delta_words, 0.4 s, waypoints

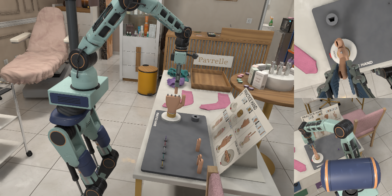R 197 446 1184, 0 100 0, -17 0 -99, 17. Base. Camera 693, 2 42 91, 100 -5 0

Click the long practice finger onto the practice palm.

R left 1 down 9 near 1 tipaway 0 close 16 B500500500
